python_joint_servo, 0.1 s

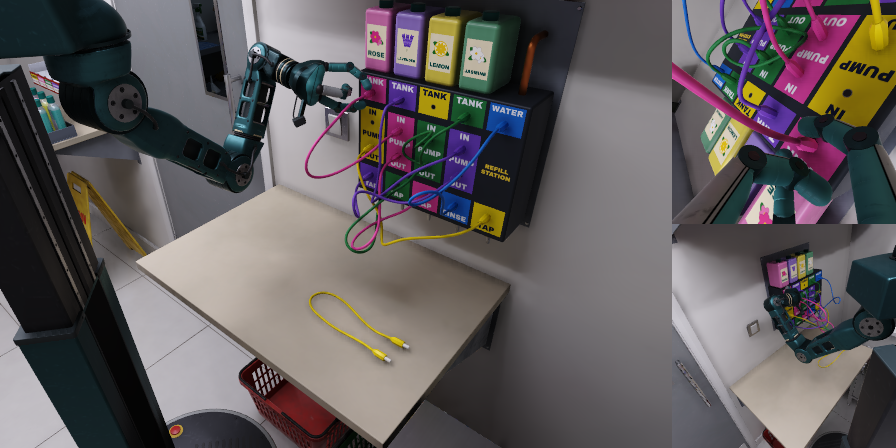R joints -48 39 111 -95 -104 -73, 552 177 1363, 93 -22 -28, 21 97 -7, 34, tips 0 29 106, 21 12 153, -20 11 152. Torso joints 823. Base. Camera 338 -815 1713, 12 82 -56, 99 -16 -2
arm.servo_j([-0.831, 0.678, 1.937, -1.662, -1.820, -1.271])
arm.gripper.move(0.034)
arm.move_thumb(0.000, 0.029, 0.106)
arm.move_index(0.021, 0.012, 0.153)
arm.move_middle(-0.020, 0.011, 0.152)
torso.move(0.823)
base.move(0.000, 0.000, 0.000)

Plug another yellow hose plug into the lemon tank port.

arm.servo_j([-0.832, 0.678, 1.937, -1.663, -1.820, -1.271])
arm.gripper.move(0.037)
arm.move_index(0.022, 0.013, 0.153)
arm.move_middle(-0.022, 0.013, 0.153)
